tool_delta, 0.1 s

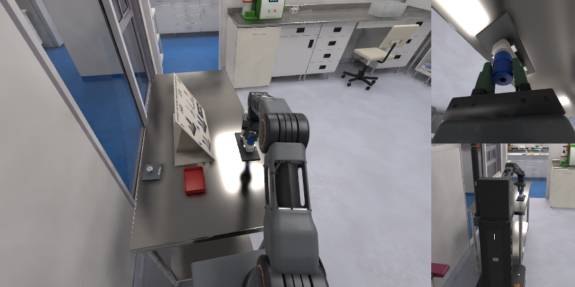R 165 605 651, 0 100 0, -97 0 26, 33. Base. Head -10 45. Camera 720, 0 71 71, 100 0 0

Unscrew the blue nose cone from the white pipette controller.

R500500499501500500512 B500500500
